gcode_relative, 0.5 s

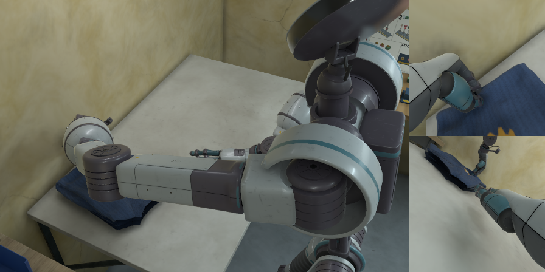R 418 -256 799, 44 2 -90, 86 26 43, 35, tips 72 128 91, 38 177 120, 6 189 126. L 886 -28 869, -9 1 -100, -98 16 9, 1, tips 21 -43 154, 30 -66 155, 6 -63 155. Base. Camera -29 789 1989, 33 -68 -66, -90 -43 -1

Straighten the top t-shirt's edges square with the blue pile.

T1 G91 G1 X0.0 Y0.0 Z0.0 A0.0 B0.0 C0.0 S35.1
T2 G91 G1 X6.8 Y-2.8 Z-2.1 A-0.2 B-1.6 C0.0 S0.0
